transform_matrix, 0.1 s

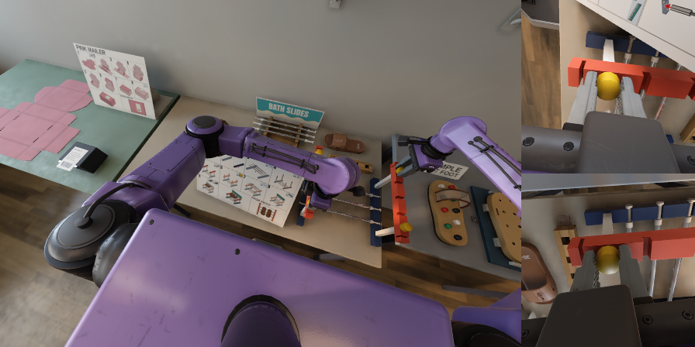R 550 -390 189, 0 0 -100, -99 -12 0, 26. L 331 -96 189, 0 0 -100, 100 -2 0, 26. Base. Head 17 63. Camera 110 18 750, 43 13 -89, 30 -96 0
right matrix: 0.120 -0.993 -0.001 0.550 -0.993 -0.120 -0.001 -0.390 0.001 0.001 -1.000 0.189; gripper: 0.026
left matrix: 0.023 1.000 0.003 0.331 1.000 -0.023 0.002 -0.096 0.002 0.003 -1.000 0.189; gripper: 0.026
base: 0.000 0.000 0.000
head: 0.300 1.100

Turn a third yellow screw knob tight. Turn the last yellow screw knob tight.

right matrix: 0.120 -0.993 -0.002 0.551 -0.993 -0.120 -0.001 -0.389 0.001 0.002 -1.000 0.189; gripper: 0.041
left matrix: 0.023 1.000 -0.006 0.331 1.000 -0.023 -0.001 -0.095 -0.001 -0.006 -1.000 0.189; gripper: 0.041
head: 0.297 1.099
